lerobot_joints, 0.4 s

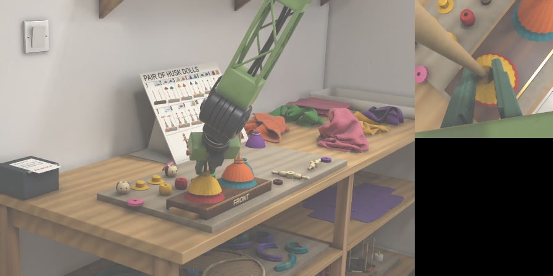R joints -17 62 91 -90 34 138, 1024 152 907, 52 -43 -74, -64 -77 0, 23. Torso joints 816. Camera 95 1469 1389, 56 -80 -24, -81 -58 3
{"j1.pos": -17.0, "j2.pos": 62.1, "j3.pos": 91.5, "j4.pos": -89.9, "j5.pos": 34.3, "j6.pos": 138.5, "grip.pos": 22, "t1.pos": 815.6}

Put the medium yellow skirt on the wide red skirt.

{"j1.pos": -17.0, "j2.pos": 62.2, "j3.pos": 91.4, "j4.pos": -90.0, "j5.pos": 34.3, "j6.pos": 138.6, "grip.pos": 38, "t1.pos": 815.6}
